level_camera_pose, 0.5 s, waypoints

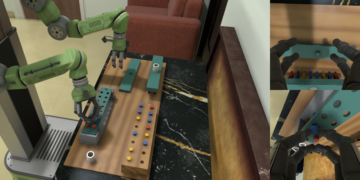R -158 778 648, 21 91 -37, 87 0 49, 11, tips 18 -14 146, 18 13 146, -18 7 143, -18 -7 143. L -54 774 1042, 0 100 0, 18 0 98, 71, tips 18 43 146, 18 -43 146, -18 -43 146, -18 43 146. Base. Camera 1597, 2 69 73, 100 -4 0
R461694412521591463587500549011t500500500i500500500m500500500r500500500 L487693511500600500518500598071t500500500i500500500m500500500r500500500 B500500500

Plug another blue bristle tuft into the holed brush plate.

R461696412521591463587500549000t500504499i500496498m500499499r500501499 L487694511500600500518500598072t500501500m500499500
